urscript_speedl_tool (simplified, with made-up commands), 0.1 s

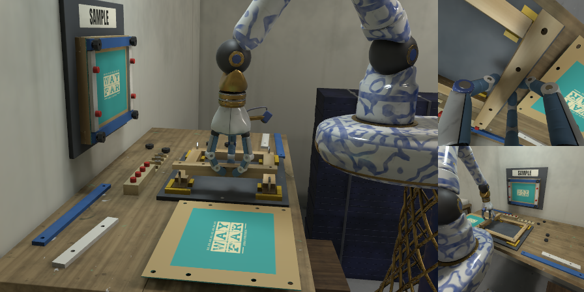R 33 310 928, 0 100 4, -10 4 -99, 29, tips 0 -30 147, 14 12 145, -15 11 144. Base. Camera 384, 1 27 96, 100 -3 0

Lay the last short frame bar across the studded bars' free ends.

speedl(in_tool([-0.002, 0.011, 0.035, 0.10, -0.07, 0.01]), a=5)
rq_move(231)
set_thumb([0.000, 0.000, 0.000])
set_index([0.000, 0.000, 0.000])
set_middle([0.000, 0.000, 0.000])
set_base([0.000, 0.000, 0.00])
